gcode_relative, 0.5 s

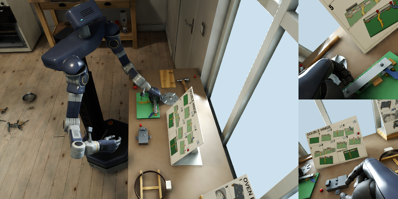R 386 -369 1040, -7 82 -57, 100 8 0, 9, tips 15 30 124, 15 64 125, 6 43 74, -10 41 66, -21 40 59. L 447 103 889, 0 2 -100, -93 -36 -1, 27, tips 15 -26 125, 23 -67 125, 7 -68 125, -10 -40 63, -22 -40 58. Base. Camera 807 -908 2077, -25 63 -74, 93 37 0

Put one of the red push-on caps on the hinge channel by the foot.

T1 G91 G1 X0.0 Y0.0 Z0.0 A0.0 B0.0 C0.0 S8.9
T2 G91 G1 X2.0 Y4.6 Z32.8 A0.0 B0.0 C0.0 S27.0
T2 M100 (ring) 0.0 0.1 2.3
T2 M100 (little) -0.1 1.0 1.1
